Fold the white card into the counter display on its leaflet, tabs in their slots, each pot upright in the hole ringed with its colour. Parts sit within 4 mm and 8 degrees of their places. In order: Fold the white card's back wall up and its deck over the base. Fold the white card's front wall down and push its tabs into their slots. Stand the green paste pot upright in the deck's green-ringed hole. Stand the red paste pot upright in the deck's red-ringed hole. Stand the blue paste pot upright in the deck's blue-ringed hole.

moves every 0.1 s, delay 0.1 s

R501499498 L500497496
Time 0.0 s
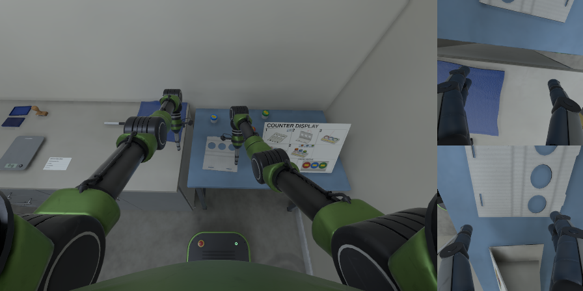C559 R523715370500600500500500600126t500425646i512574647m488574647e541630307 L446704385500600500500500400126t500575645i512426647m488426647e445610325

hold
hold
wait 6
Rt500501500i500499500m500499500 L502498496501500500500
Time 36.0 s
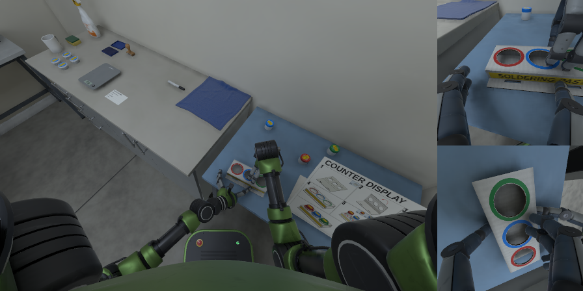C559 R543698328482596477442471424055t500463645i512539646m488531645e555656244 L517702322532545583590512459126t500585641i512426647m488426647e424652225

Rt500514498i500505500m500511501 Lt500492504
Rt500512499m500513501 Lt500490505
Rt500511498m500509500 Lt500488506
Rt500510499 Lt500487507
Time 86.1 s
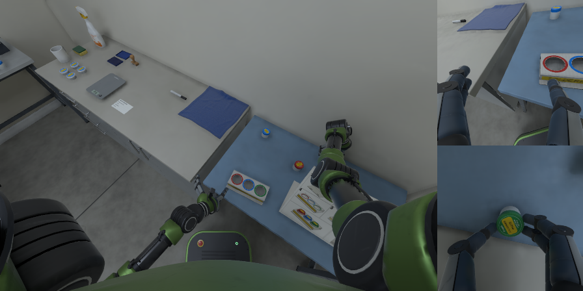C559 R648716364500600500403500524039t500471646i512529647m488526647e588631298 L491703317511551585592528471126t500575646i512426647m488426647e415645210

R495486501t500514496i500488497
R489475505m500489497
R470467513500499500500
R451465519500497500500
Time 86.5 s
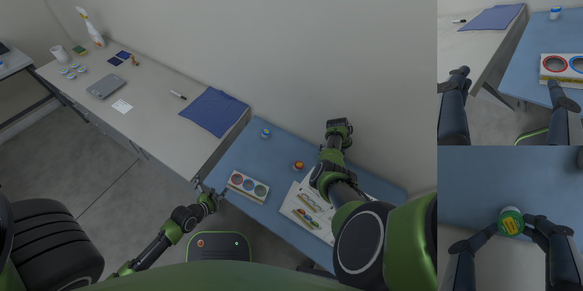C559 R647712364500600501403500524037t500473645i512529647m488526647e586633297 L491702317511551585592528471126t500575646i512426647m488426647e415645210

R433468517500495500500
R424472509499493500500
R420479495499491500500
R420484483500489500500
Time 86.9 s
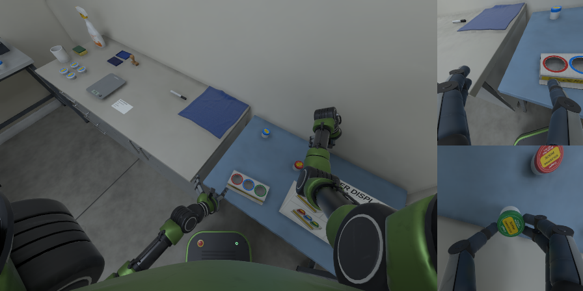C559 R627701370501600500402501519037t500473645i512529647m488526647e575639294 L491703317511551585592528471126t500575646i512426647m488426647e416645210

R423491469500487501500
R426496460500485501500
R430501452499483501500
R434504447499482501500
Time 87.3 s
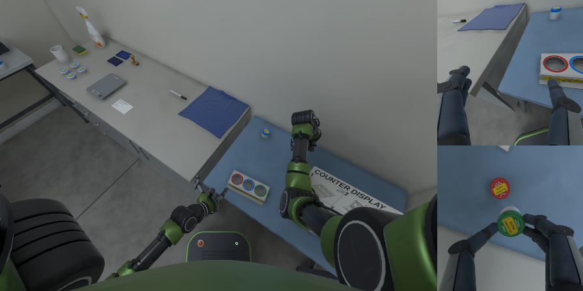C559 R600697362501600501400501504037t500473645i512529647m488526647e562649279 L491702317511551585592528471126t500575646i512426647m488426647e416645210

R437506443499480501500
R440508441499478501500
R441509439500475501500
R443510439500472500500
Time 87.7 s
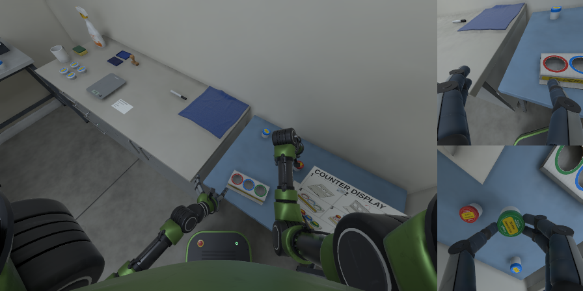C559 R578699343501600500402501481037t500473645i512529647m488526647e555655255 L491703317511551585592528471126t500575646i512426647m488426647e416645211

R445510440500468500500
R449510445499465501500
R460511459499469501500
R473512473499477501500
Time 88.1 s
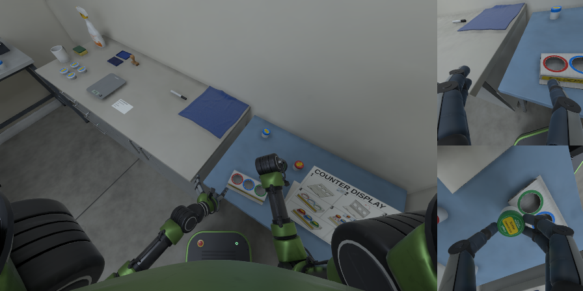C559 R556702321501600500418501442037t500473645i512529647m488526647e559654225 L491702318511551585592528471126t500575646i512426647m488426647e416645211

R486509487500487501500
hold
R499502499
hold
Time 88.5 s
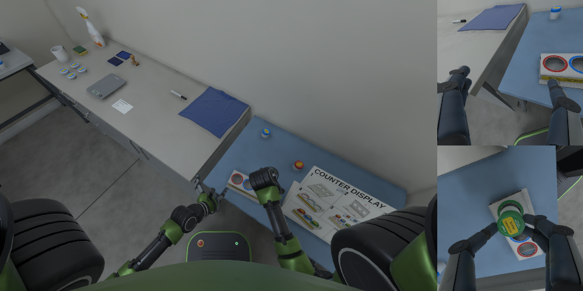C559 R551705316501600500428501430037t500473645i512529647m488526647e561653221 L491702318511551585592528471126t500575646i512426647m488426647e416645211

hold
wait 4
R500500500
hold
R501500500
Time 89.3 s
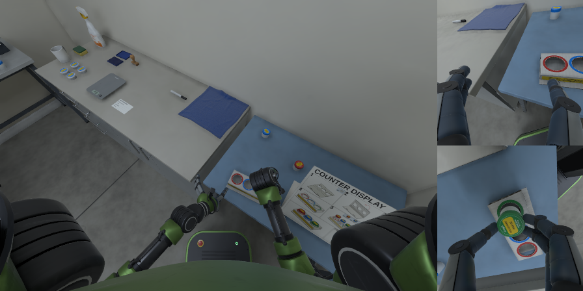C559 R551705317500600500428500430037t500473645i512529647m488526647e561653221 L491702317511551585592528471126t500575646i512426647m488426647e416645211

hold
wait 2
R500507500
R501514500500499500500
R501519500
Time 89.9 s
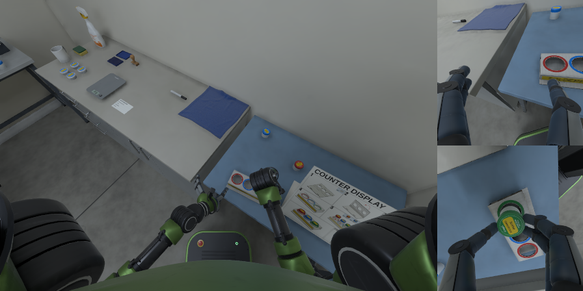C559 R551707317500600500428500430037t500473645i512529647m488526647e561653221 L491702317511551585592528471126t500575646i512426647m488426647e416645211

R501520500
R500518499
R500514499
R500509499
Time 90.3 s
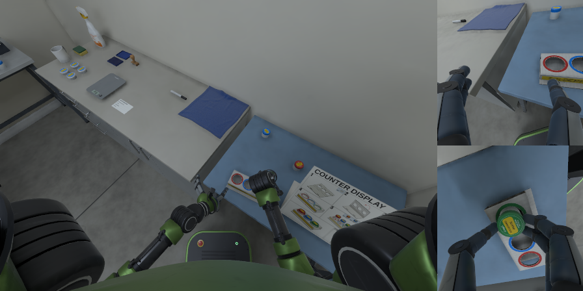C559 R552714317500600500429500430037t500473645i512529647m488526647e561653221 L491702317511551585592528471126t500575646i512426647m488426647e416645211

R500505500
hold
hold
hold
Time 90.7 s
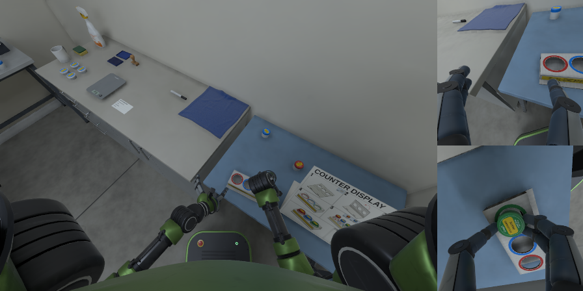C559 R552715317500600500429500430037t500473645i512529647m488526647e561653221 L491702318511551585592528471126t500575646i512426647m488426647e416645211

Rt500506499i500494499m500494499
R500500499t500501500i500499500m500500501
Rt500499500i500502500m500502500
R500497499t500498500i500503500m500503500
R500487500t500497500i500504500m500504500
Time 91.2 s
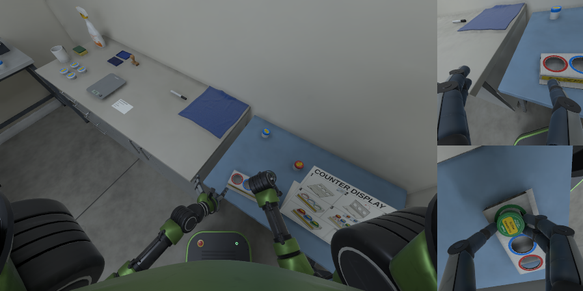C559 R552715317500600500429500430040t500471646i512530647m488527647e561653221 L491702318511551585592528471126t500575646i512426647m488426647e416645211

R500474500t500492500i500508500m500509500
R500459500t500484500i500515500m500516500
R500450499t500484500i500514500m500517500
R500452499
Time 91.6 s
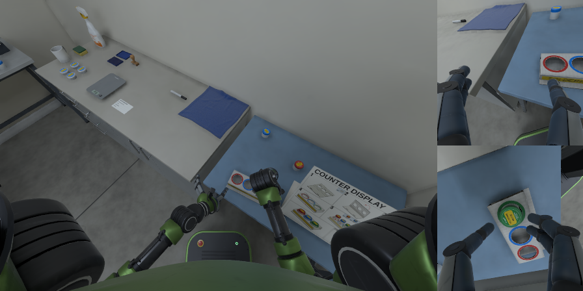C559 R552705317500600500429500430061t500461646i512540647m488538647e561653221 L491702317511551585592528471126t500575646i512426647m488426647e416645211

R500462499
R500478500
R500490500t500499500
hold
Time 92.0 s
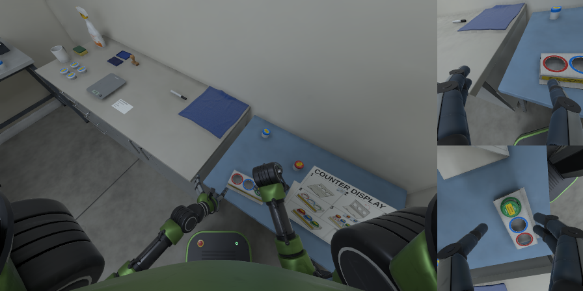C559 R552693317500600500429500430077t500453646i512547647m488547647e561653222 L491702318511551585592528471126t500575646i512426647m488426647e416645211

hold
hold
R495493492498500500500 L502497510496495498500
R489485483496500501500 L503495522492490495500
R481476472493500502500 L506492539486482492500
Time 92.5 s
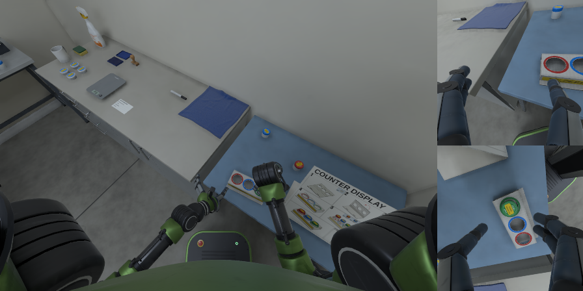C559 R551692315500600499429500430077t500452646i512547647m488547647e561653222 L491702319509553584593526474126t500575646i512426647m488426647e417645212

R478471467491500502500 L508491551482476489500
R479472469491500502500 L510489560478472487500
R483478475493500502500 L509488564477471486500
R490487485495501501500 L509488565476470486500
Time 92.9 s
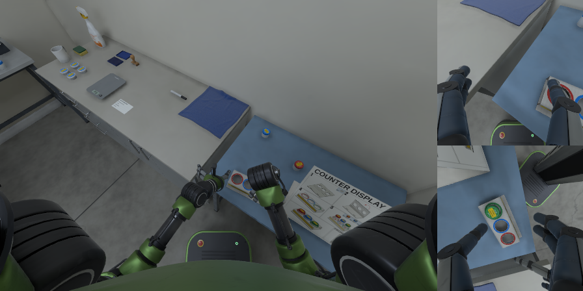C559 R543683305498600490429492430077t500452646i512547647m488547647e564653223 L494700337495570571600510497126t500575646i512426647m488426647e429652223

L508488565476470486500
L508488565476469486500
R499499499 L508487565476469486500
L508487565476470486500
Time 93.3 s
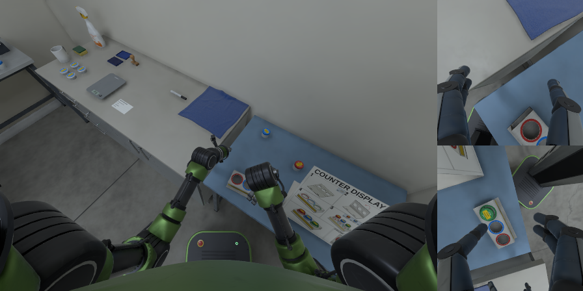C559 R542680302498599487428489431077t500452646i512547647m488547647e564653223 L496696359488589544595497532126t500575646i512426647m488426647e446656248

L508487564477470486500
L506487561478471487500
L505488556480473488500
L504490544484479490500
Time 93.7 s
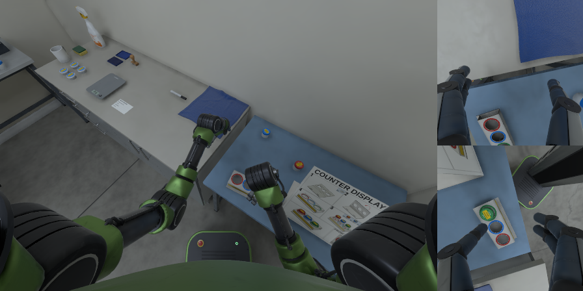C559 R541680301498599487428489431077t500452646i512547647m488547647e564653223 L499693381493599513576497565126t500575646i512426647m488426647e457649278

L503493530489486493500
L501496515495492496500
hold
L500499500500499499500
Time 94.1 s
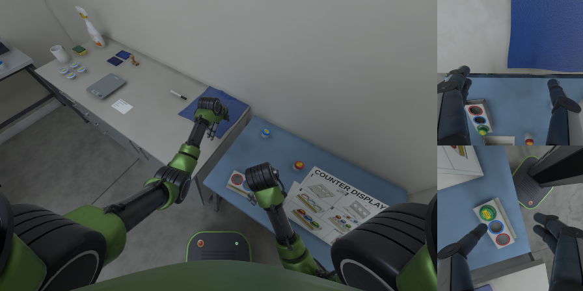C559 R541680301498599487428489431077t500452646i512547647m488547647e564653223 L500691391500600500563501577126t500575646i512426647m488426647e461639295

hold
hold
hold
B500501494
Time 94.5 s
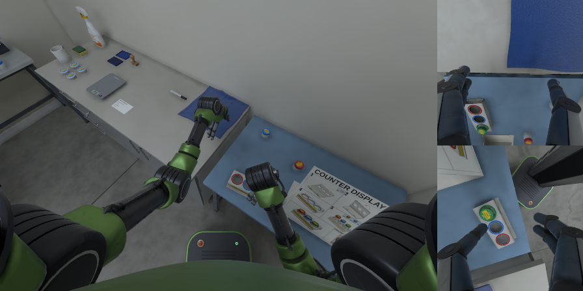C559 R541680301498599487428489431077t500452646i512547647m488547647e564653223 L500691391500600500563500577126t500575646i512426647m488426647e461639296

B500502484
B501503472
B501504461
B502506451
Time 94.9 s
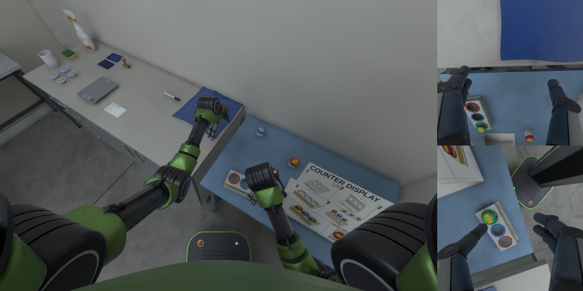C559 R541680301498599487428489431077t500452646i512547647m488547647e565653223 L500691391500600500563500577126t500575646i512426647m488426647e462639296

B502507442
L499499499 B502507434
B502507428
B503508424
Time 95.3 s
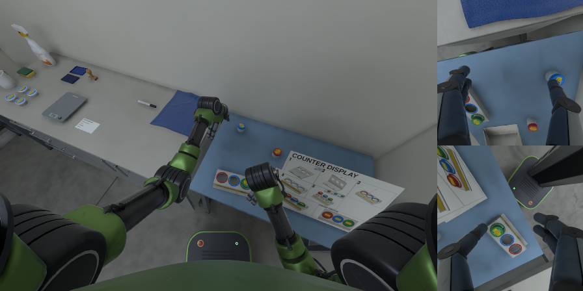C559 R542680301498599487428489431077t500452646i512547647m488547647e565653225 L501691391500600500563500577126t500575646i512426647m488426647e460639295

B503509422
B502509422
B502508423
B502508426
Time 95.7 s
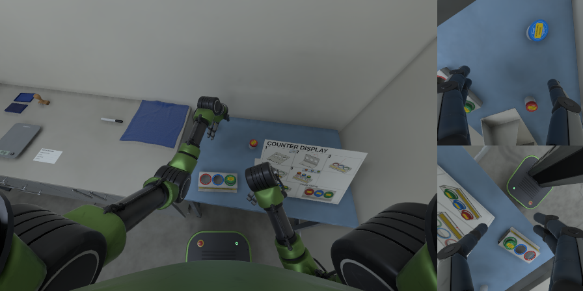C559 R541680301497599487428489431077t500452646i512547647m488547647e565653225 L500691391500600500563500577126t500575646i512426647m488426647e460639294

B502508431
B502507438
B502506446
B502505455
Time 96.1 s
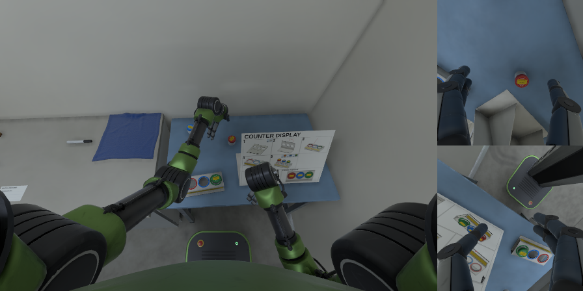C559 R541680301497599487428489431077t500452646i512547647m488547647e564653223 L500691391500600500563500577126t500575646i512426647m488426647e461639296

B501504466
B500502477
B500501489
hold
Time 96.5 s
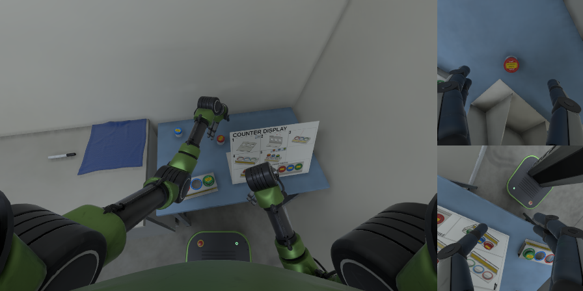C559 R541680301498599487428489431077t500452646i512547647m488547647e565653223 L500691391500600500563500577126t500575646i512426647m488426647e461639295

hold
hold
L500509499t500494500i500506500m500506500
L501519498t500488500i500512500m500512500
